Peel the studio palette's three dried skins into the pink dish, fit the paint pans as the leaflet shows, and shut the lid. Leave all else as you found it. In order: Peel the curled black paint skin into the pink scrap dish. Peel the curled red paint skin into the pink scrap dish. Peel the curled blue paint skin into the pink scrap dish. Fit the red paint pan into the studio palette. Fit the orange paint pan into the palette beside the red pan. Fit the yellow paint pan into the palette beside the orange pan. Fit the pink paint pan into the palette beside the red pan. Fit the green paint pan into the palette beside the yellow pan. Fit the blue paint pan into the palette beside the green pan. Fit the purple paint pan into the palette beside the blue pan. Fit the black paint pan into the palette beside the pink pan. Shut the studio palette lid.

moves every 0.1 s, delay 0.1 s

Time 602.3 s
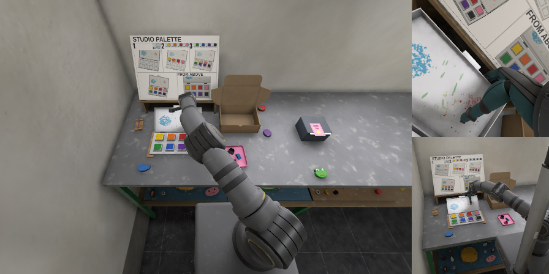C553 R482664411500600500500500600077t513495604i518585605m503585605e503590314 E499554

Rt500501500i500499500m501500500
Rt500505500i500497500m500499500
Rt500502500i500497500m500496500
Ri500497500m500495500
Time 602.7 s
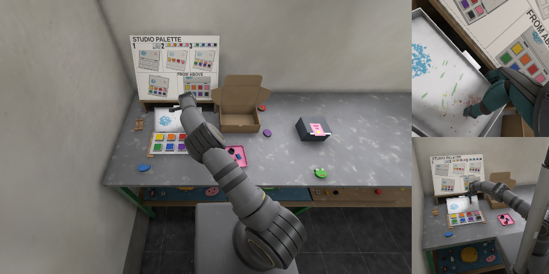C553 R482664411500600500500500600062t513503605i518577606m504579605e503590314 E499554

Rt500499500i500501500m500499500
Rt500504500i500498500m500499500
Rt500510500i500494500m500498500
Rt500514499i500491500m500496500
hold
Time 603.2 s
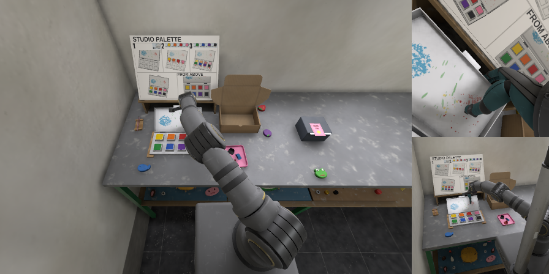C553 R482664411500600500500500600053t513508605i518574606m504574605e503590314 E499554

Rt500493500i500502500m500500499
Ri500505499m500501500
Ri500506499
Ri500502499
